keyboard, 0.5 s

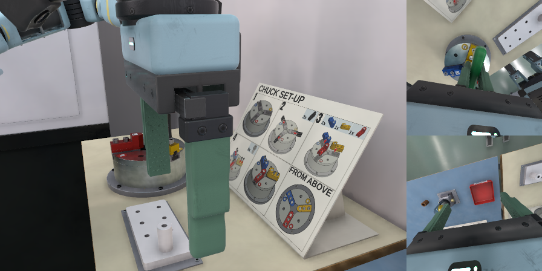R -22 113 217, 0 100 0, -36 0 93, 110. L -96 151 823, 1 100 -1, -52 -1 -85, 17. Base. Camera 413, -1 31 95, 100 2 0

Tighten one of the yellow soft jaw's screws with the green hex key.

L> d1 q64 x17
